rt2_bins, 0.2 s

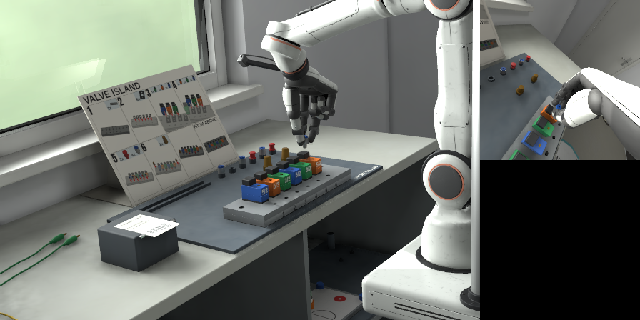R 515 -127 132, 3 0 -100, 16 -99 0, 7, tips 22 51 176, 34 78 178, 9 81 178, -14 61 80, -31 59 72. Base. Camera -564 1422 656, 61 -74 -29, -78 -62 -8

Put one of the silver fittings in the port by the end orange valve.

0 99 126 118 128 129 100 255 128 128 128 128 128 128 128 128 128 128 128 128 128 128 128 128 128 128
